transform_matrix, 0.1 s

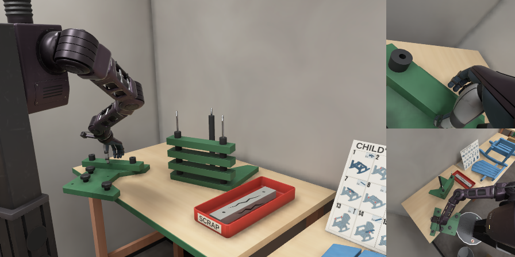R 497 113 802, 0 -1 -100, 99 14 0, 54, tips 12 6 104, 18 73 105, 4 73 105, -11 73 102, -23 74 91. Base. Camera -596 -786 1290, 88 40 -26, 41 -91 -4
matrix: -0.140 0.990 -0.002 0.497 0.990 0.140 -0.007 0.113 -0.007 -0.003 -1.000 0.802; gripper: 0.054; thumb: 0.012 0.006 0.104; index: 0.018 0.073 0.105; middle: 0.004 0.073 0.105; ring: -0.011 0.073 0.102; little: -0.023 0.074 0.091
base: 0.000 0.000 0.000

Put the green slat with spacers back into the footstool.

matrix: -0.140 0.990 0.000 0.497 0.990 0.140 -0.005 0.113 -0.005 -0.001 -1.000 0.787; gripper: 0.039; thumb: 0.012 0.012 0.104; index: 0.018 0.067 0.105; middle: 0.004 0.062 0.105; ring: -0.011 0.068 0.102; little: -0.023 0.069 0.092
